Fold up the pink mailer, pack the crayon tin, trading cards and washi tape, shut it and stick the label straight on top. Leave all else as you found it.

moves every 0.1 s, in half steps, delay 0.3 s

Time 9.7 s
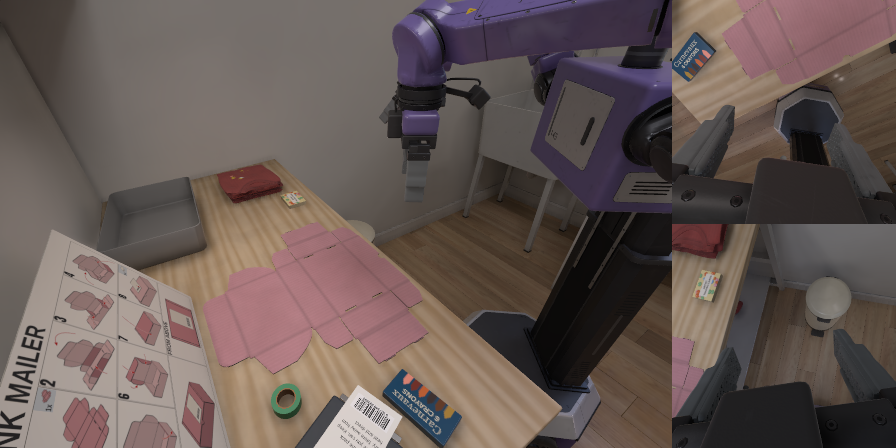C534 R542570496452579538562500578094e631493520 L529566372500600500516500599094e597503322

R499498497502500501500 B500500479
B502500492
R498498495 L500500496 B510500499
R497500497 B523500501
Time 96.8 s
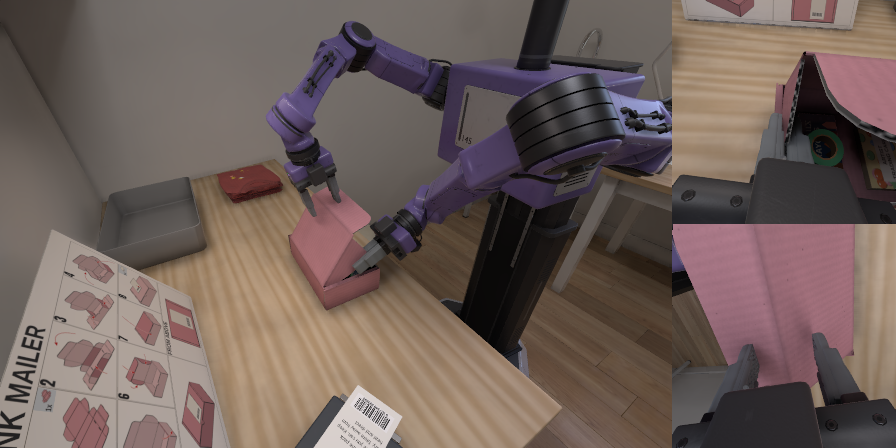C534 R490596402523597512414525456055e510520470 L505617373420549464462507592006e562531335

R501520503497498507500
R503520503493500514490
R501522503486500531500e501480543
R497520501476500547490
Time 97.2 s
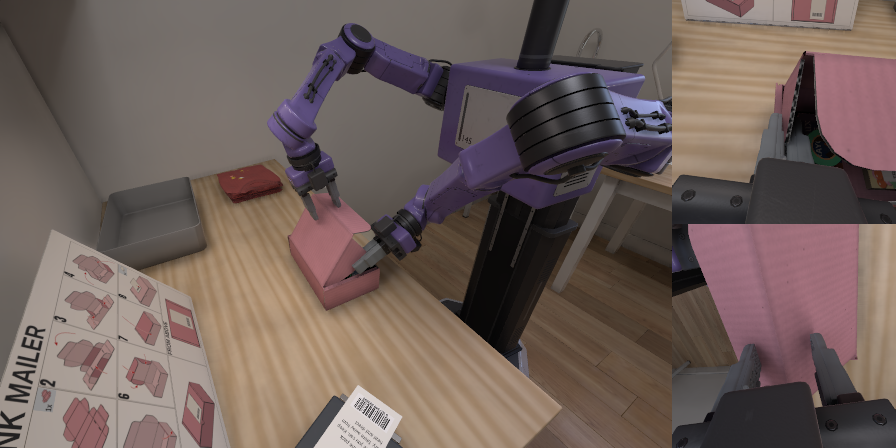C534 R490598402523597512414526456049e510521470 L505617373421549464462507592006e562531335

R492520499471500560500
R489518496467500565490
R487516495467500567500e527450536
R489514494469498561496
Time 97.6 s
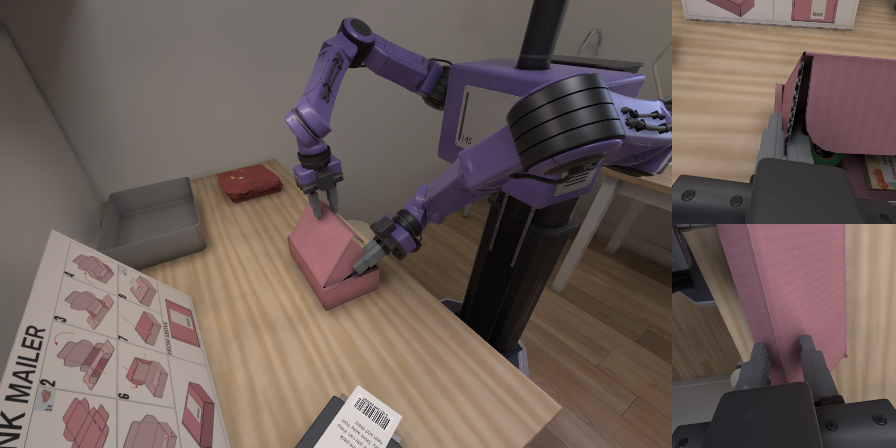C534 R490601402505600503411506455032e510518475 L505617373421549464462506592006e562531335

R491510495474498546500
R495508496482498530500
hold
hold
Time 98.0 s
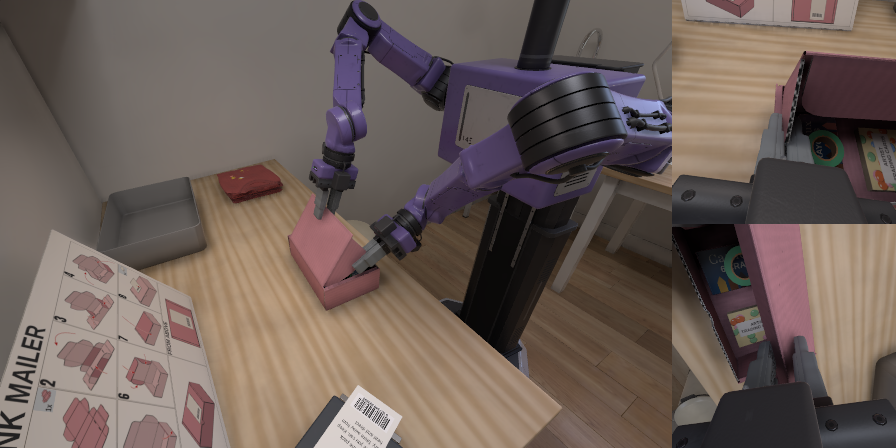C534 R488602401469594485416466457021e514510482 L505617373420549464462506592006e562531335

hold
hold
hold
L500500500500500500510
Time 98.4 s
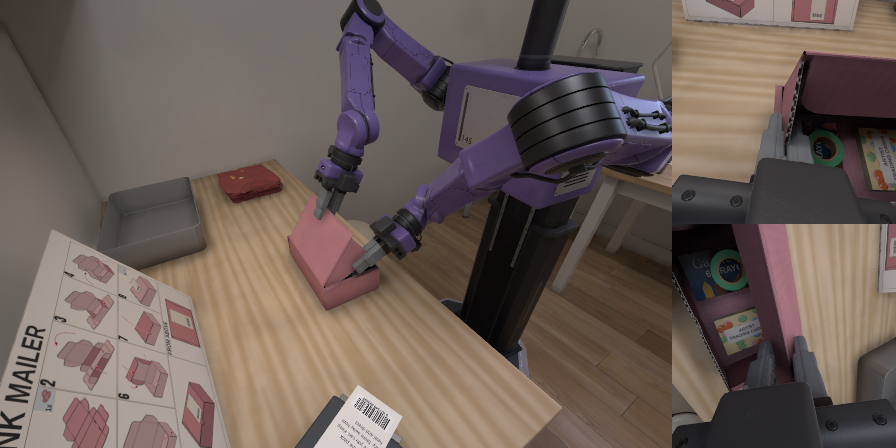C534 R488602401460590480421455459021e516507482 L505617373421549464462506592006e562531334

hold
hold
hold
L511504504
L530508511e497514497
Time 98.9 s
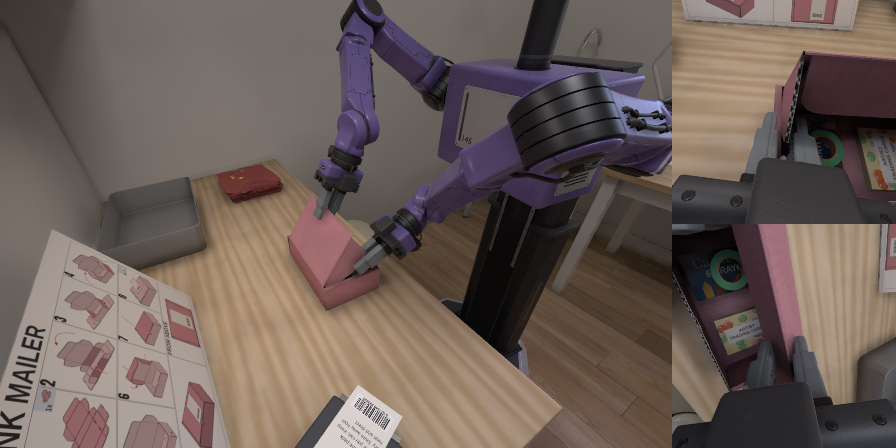C534 R488602401460590480420455459021e516507482 L505617373420549464462506592016e562531335

L544510519e499532487
L546510519e502550477
R498504499499500502500 L541506511505494498500e511556466
R498506499499500504500 L532500495513484494500e520542458
R501510503497500509500 L532492465521480484500e544506440
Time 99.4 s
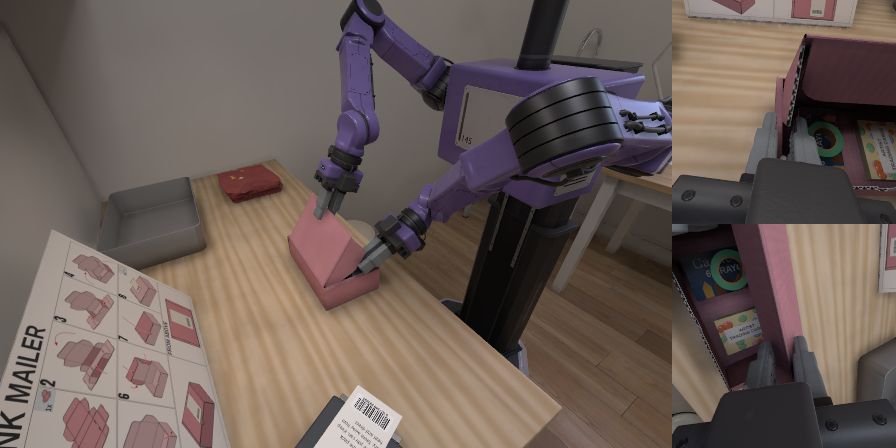C534 R488602401460590480420456459021e516507482 L509617374420549464462506592016e562533334

R507516505493502514500 L541484430523484472500e583470414
R514524509489502524500 L535474411520492469500e608452406
R521532512484502530500 L513466413515498476500
R522538515482500536500 L488458417507502481504
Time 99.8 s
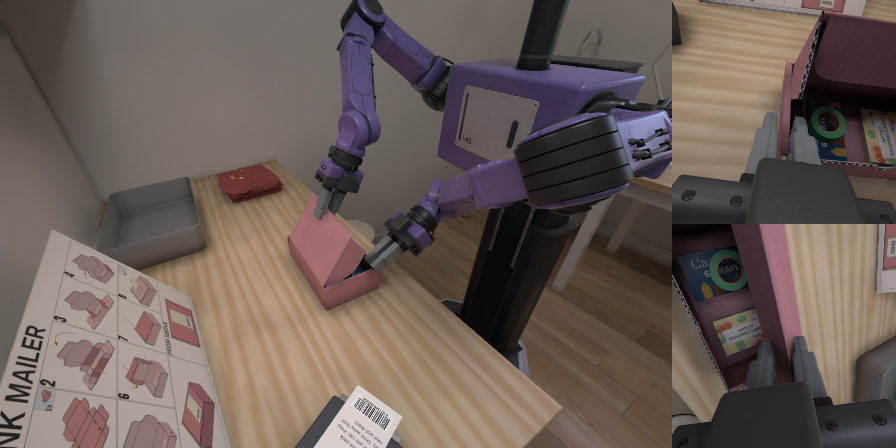C534 R488602401458588479422453459021e517506482 L515618374425553462456503590016e565539327

R524544515479500539500 L473456413496504482500
R522548515479500539503 L473462411479508477504
R521550512480500537500 L485476413459514474500
R521548508482500532500 L500490419443520470500e504476508
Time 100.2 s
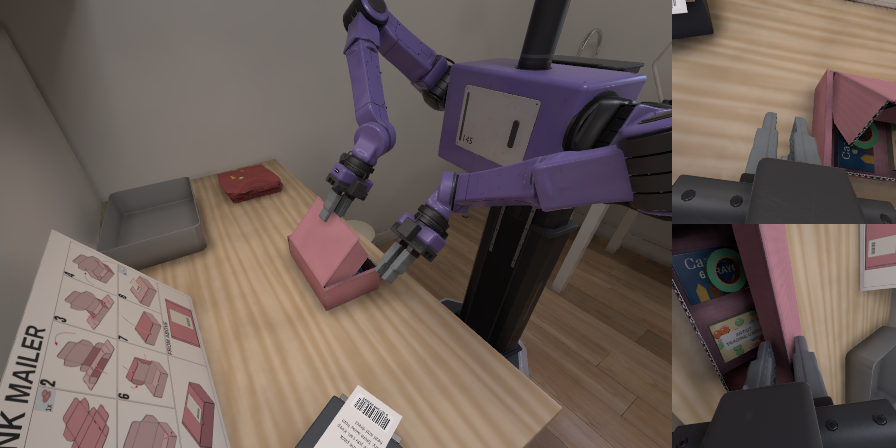C534 R490605402447581474428441463021e518505479 L519614362434566465453501589016e582532313

R519548507485498524500 L509500424433524467500
R515542506491500512508 L513504426428526465504
R513532505502500494500 L514506428426528464500
R511520506517500472504 L516504429424528463500e469486527
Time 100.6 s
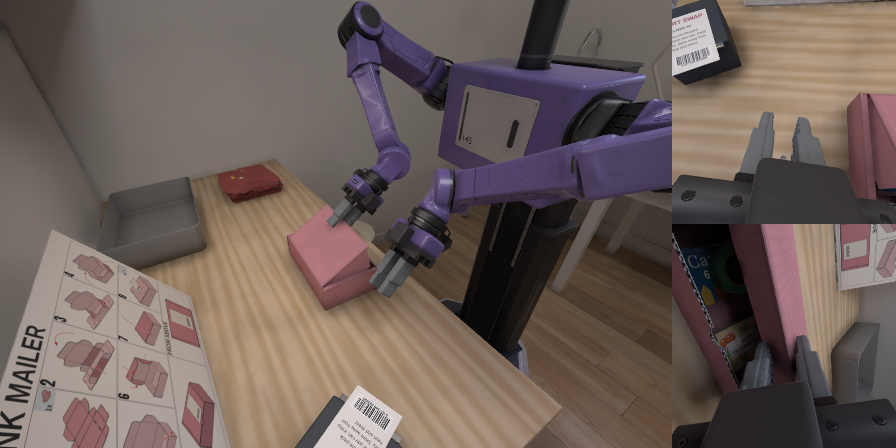C534 R495613405430562465445422471025e514512471 L516608346441569457462523589022e589526311

R512510509531500445500e521448540 L515502431423528465500e467490526
R514502509537500430500e531436543 L515502431423528465503e467496526
R514498507536500426503e530444535 L512502434423528465500e467498526
R514494503530500432511e519466522 L510502440429526467500
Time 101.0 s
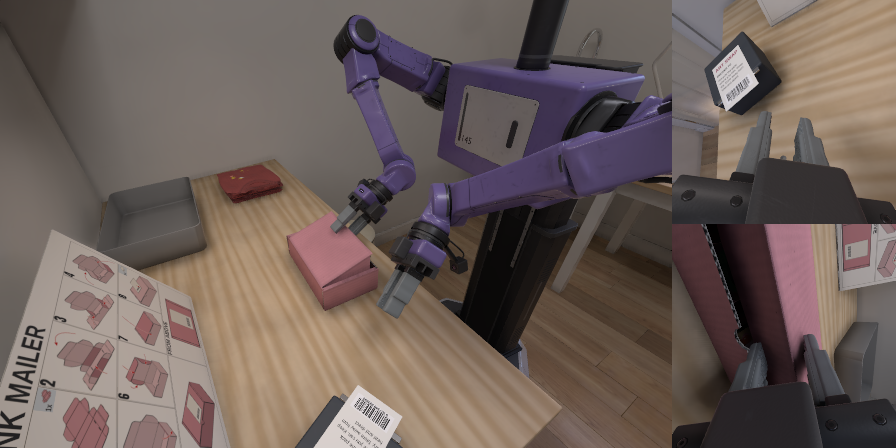C534 R497619406428559464447420473039e512517468 L517609336445560442480558579026e585523314

R513492499526500441500e501494522 L509500448438522471500
R515494499521500450509 L508500460455516479500
R518504503520498458500
R517514506514498469500
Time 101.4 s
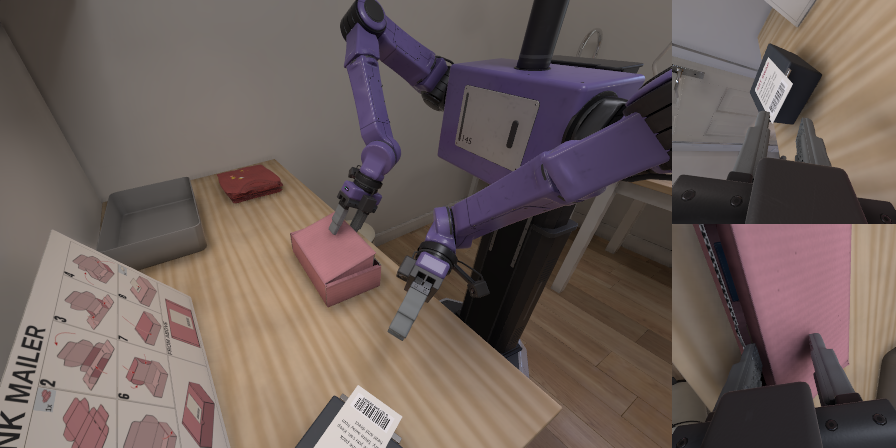C534 R499620408458589481421454459050e517508474 L520609323445541427508590544029e581523318

R514524507
R509528505
R507528505
R503526503 L500500500
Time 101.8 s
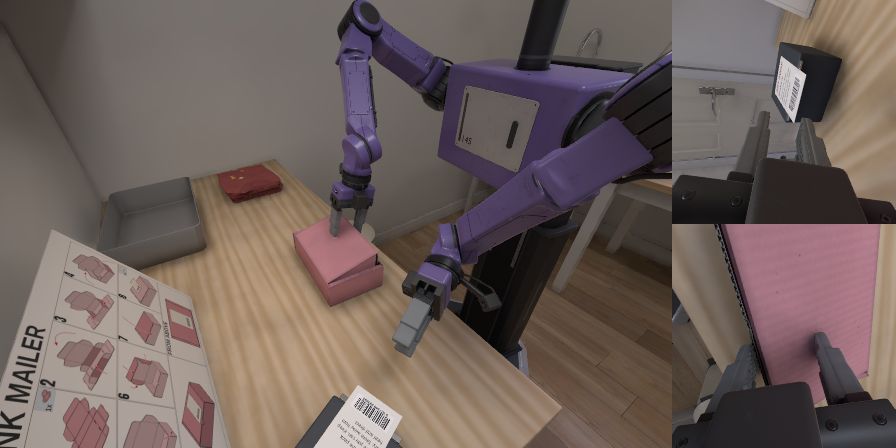C534 R501619408480597490413478456059e514511477 L521609318443531424519595524029e578523320

R501522503
R501518503
hold
hold
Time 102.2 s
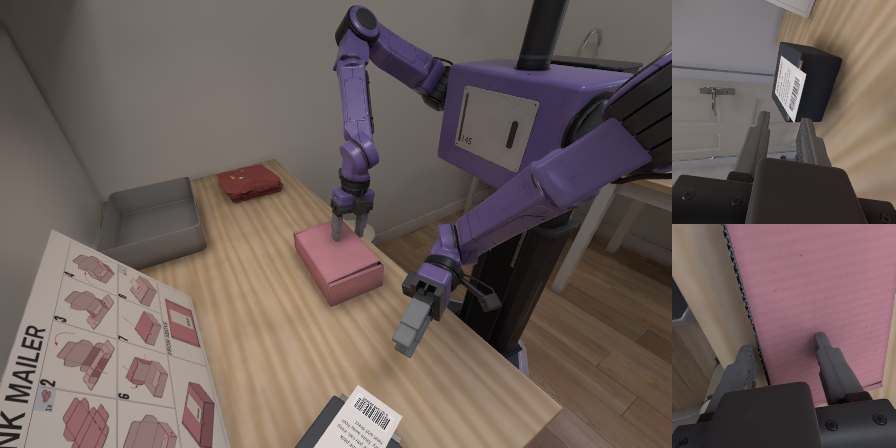C534 R502623408485599492412483455059e513513475 L521609318443531424519595524029e578523320

hold
R496480505 L487518482494500504500
R486456510501500498484 L475536465488500508500
R458440521500500496500e498492563 L461552445482500513500
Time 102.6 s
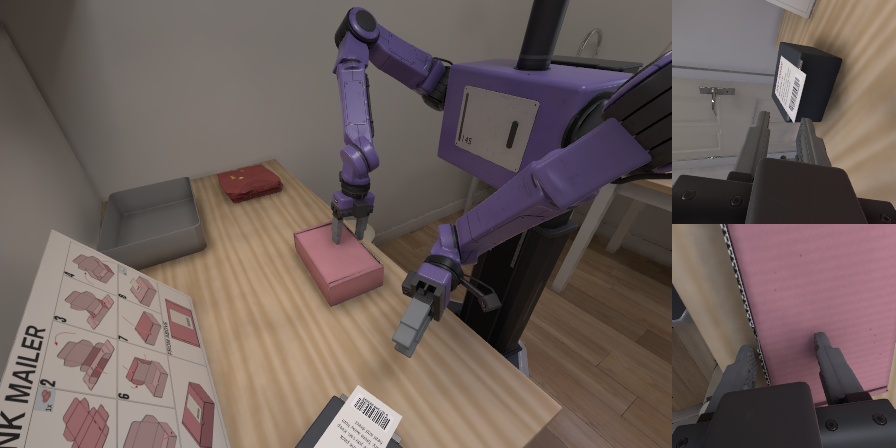C534 R502625408485599492412483455059e513514475 L521609318443531424519595524029e578523320

R428440533497500490468 L455554438482502513500
R397452547494498487500 L454544440486502510500
R381464556493498485488 L459530449
R386474554494498487500 L469514458
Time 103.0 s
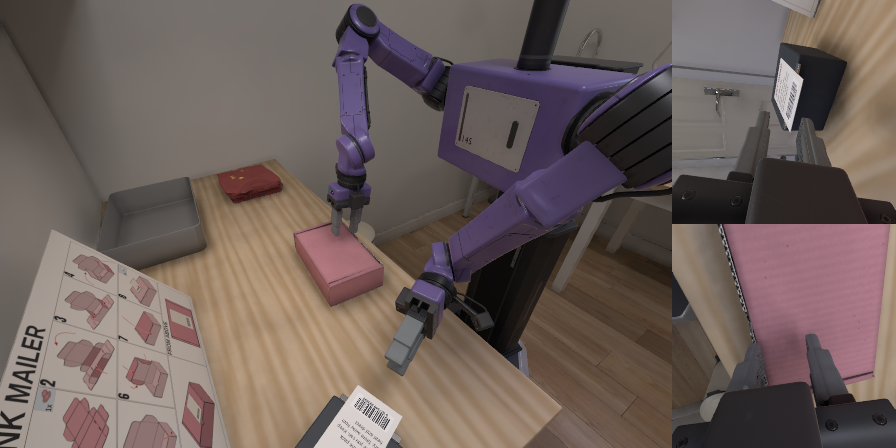C534 R499618410486599492412484455028e513512479 L517615312442523422515597518029e574528321

R406480546495500490500 L478506468
R440488529496500494500 L486502480
L493502489500500500471
R490498505
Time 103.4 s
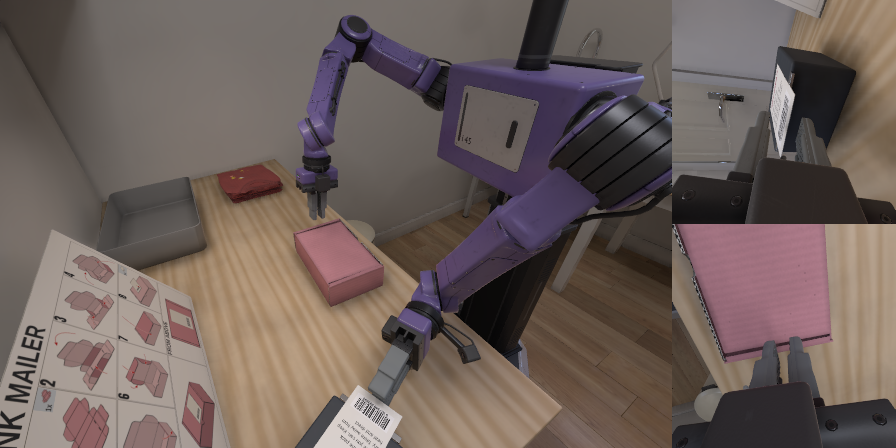C534 R481612419494599488412489455013e510517494 L510620304440517422511598513029e570535322

hold
hold
hold
hold
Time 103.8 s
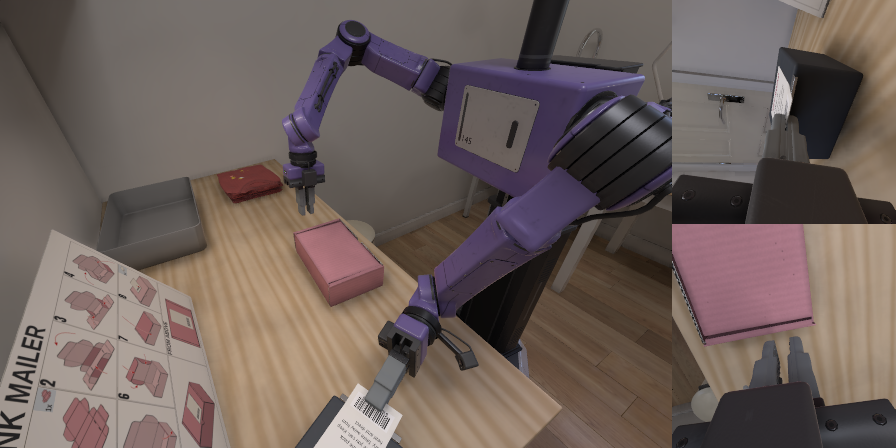C534 R475611421496599486411490455013e510520497 L509620302440517422511599513000e570535323

hold
hold
R501500498
hold
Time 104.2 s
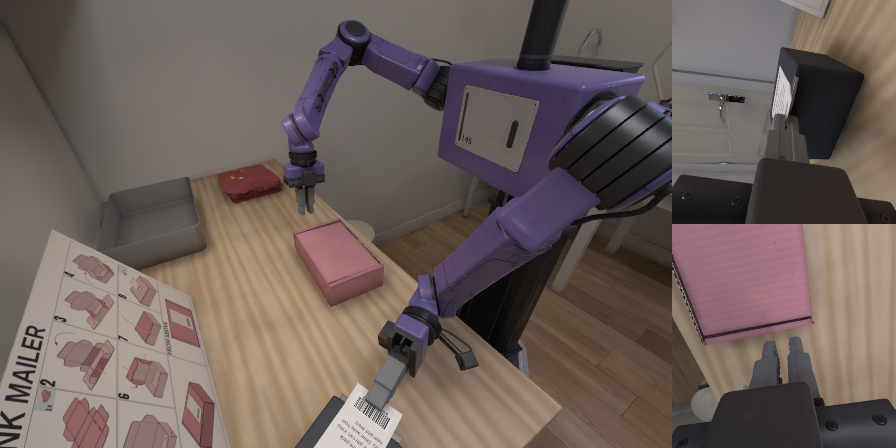C534 R475611421496599486411490455013e510520497 L509619302440516422510599513000e570535323

hold
L503500503501500498500
L504494506
L507488509
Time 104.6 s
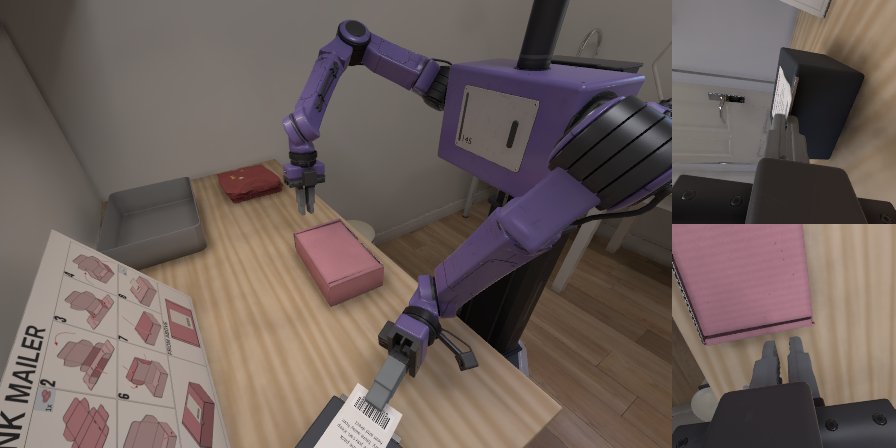C534 R475611421496599486411490455013e510520497 L509619302440516422510599513000e570535323

L511480515
L516470521e514480492
Re497506501 L518466526
L523462530
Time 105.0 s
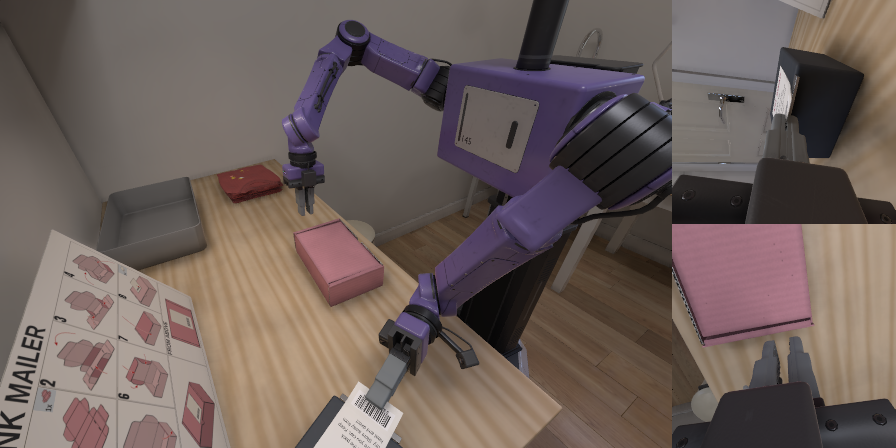C534 R475611421496599486411490455013e510520497 L509619303440517422511599513000e571534322

L525458535
R500500500 L527458548500502500500
L524462567500504500500
L512470599500510500500
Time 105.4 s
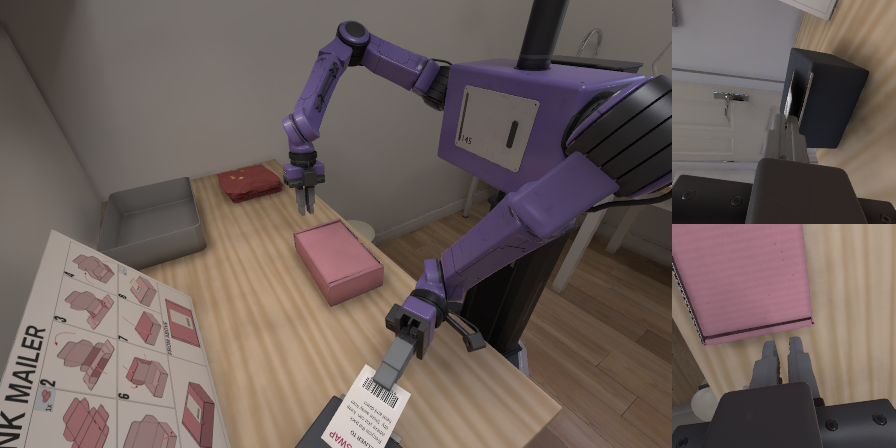C534 R475611421496599486411490455013e509520497 L512614306440517422511598513000e573530321

L499480630500516500500e467506530
L483488654499522502500e452518542
L475496664500526500500e443528556
L469498668500528500500e439530567
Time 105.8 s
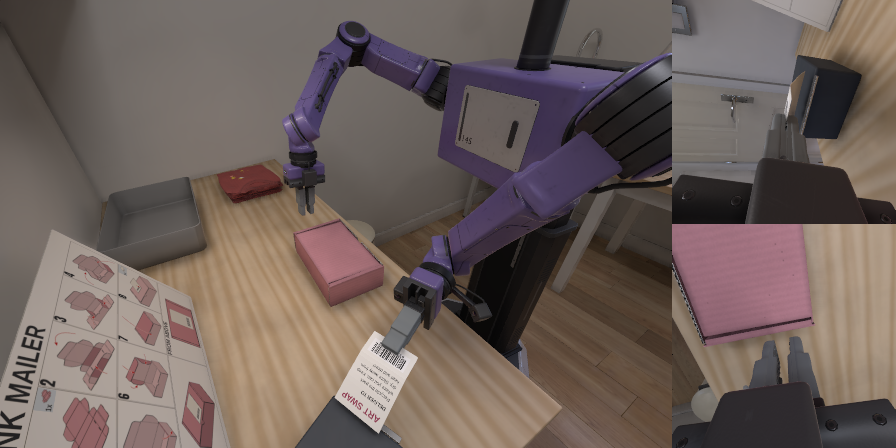C534 R475611421496599486411490455013e509521497 L516607319438518424512598513000e574526322

L469500668500528500500e440528576
L471500670500530500500e443530579
L471500670500530500500e448530583
L471498670500530500500e453530585
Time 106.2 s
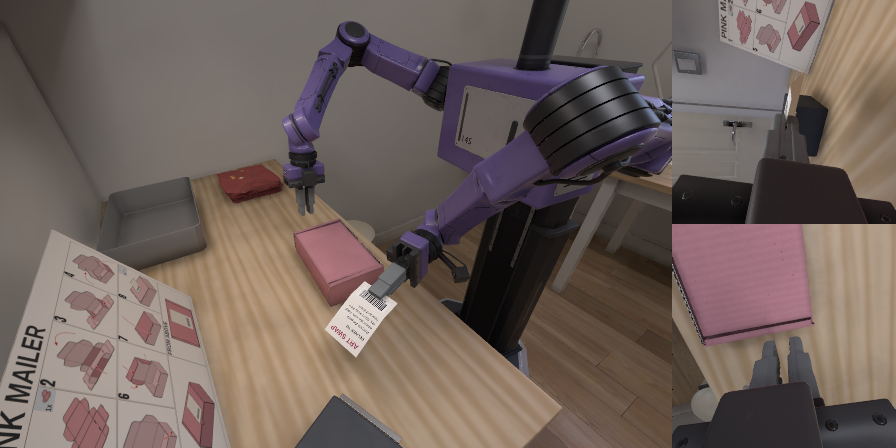C534 R475611421496599486411490455013e509521497 L513606342429518432513598512000e566529330

L471500670500528500500e458532589
L466502666500526500500e464536591
L461506663500522500500e469538595
L458510640e475540589
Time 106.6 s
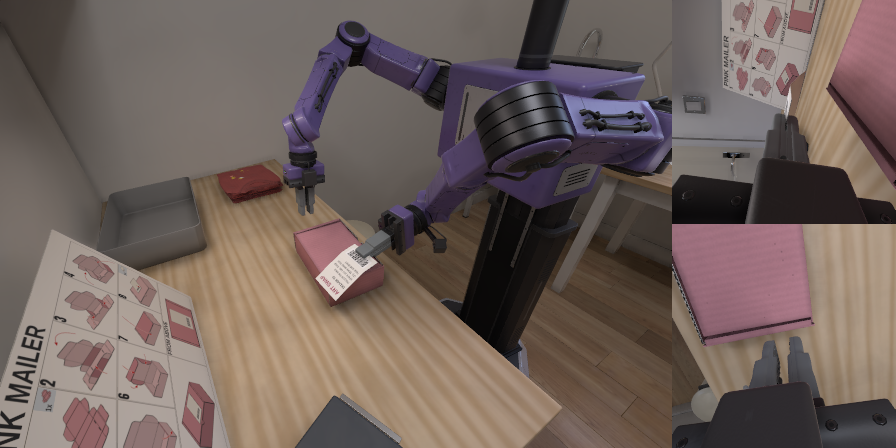C534 R475611421496599486411490455013e509520497 L507606373418518446515598509000e557534344

L460512613500508500500e483538575
L472508571
hold
L494502511
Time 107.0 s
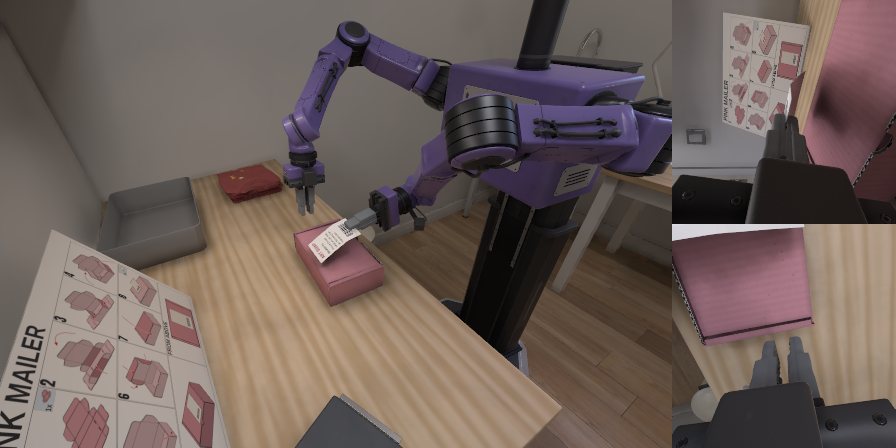C534 R475611421496599486411490455013e509520497 L501607399413518455516598507000e551541359

hold
hold
L500500500500502500500
hold
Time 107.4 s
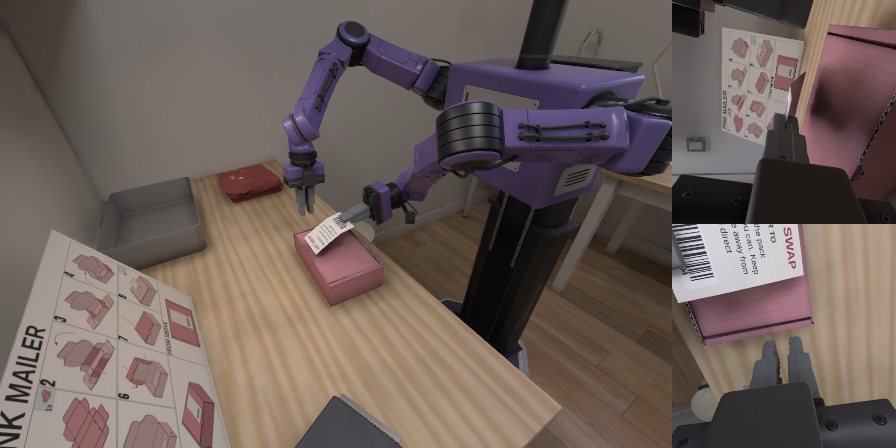C534 R475611421496599486411490455013e509520497 L499608405412518455516598507000e550544366

L501500498
hold
L499504497
L500514500
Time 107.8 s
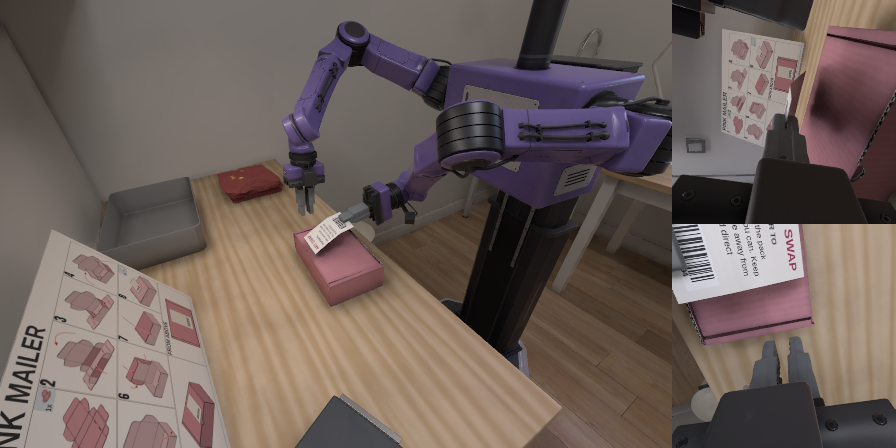C534 R475611421496599486411490455013e509520497 L499608405412518456516598507000e550544365

L500522500
L502526501e499526497
R505500487 L504526501e498538493
R513502464501500498500 L507528503e500542489
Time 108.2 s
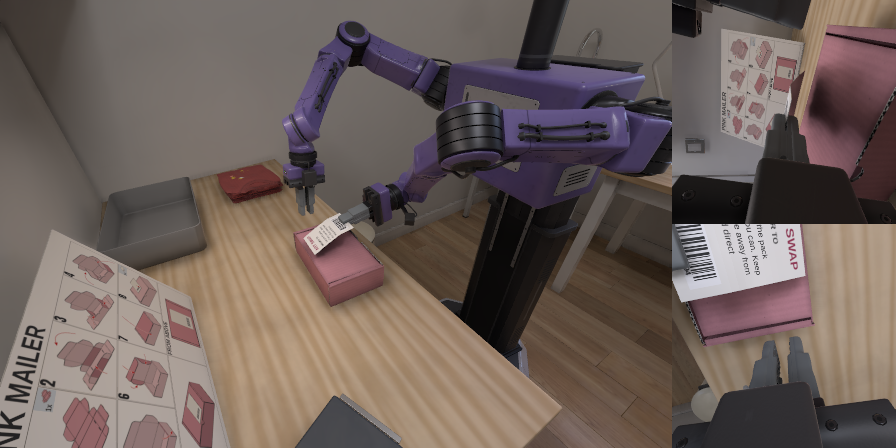C534 R475611421496599486411490455013e509520497 L499609405412518456516598507000e550544365

R525504433503502497500 L509530503e500538494
R536508404504502495500 L511534504
R541512389504502495500 L509534503
R543520390502502494500 L507532503
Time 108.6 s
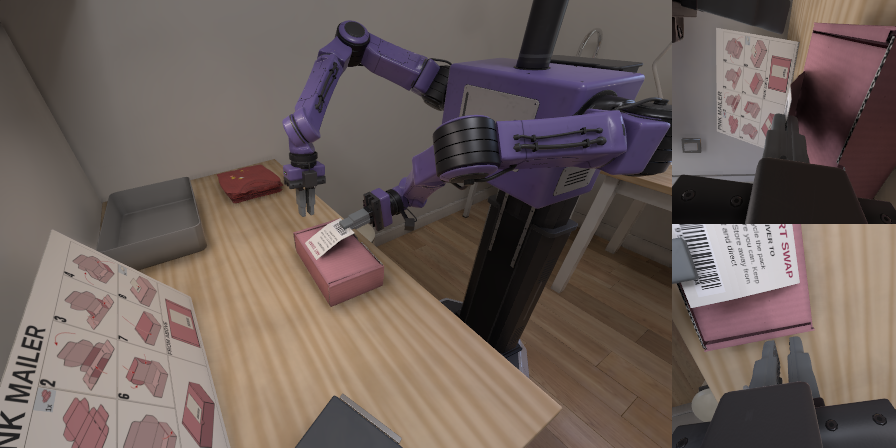C534 R476611418496599486411491455013e509520496 L499613405412518456516598507000e550549365

R536534409502502494500 L506526502
R525546439e493534438 L504516501
R513550466
R505544487
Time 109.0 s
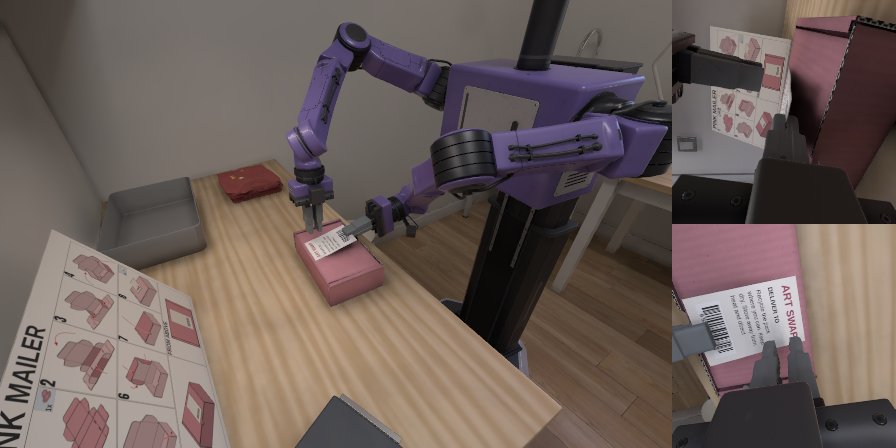C534 R482614401499599489410495456013e508521480 L501619406412517456516598507000e550554366

R501534496
R500524500
R500516500
hold
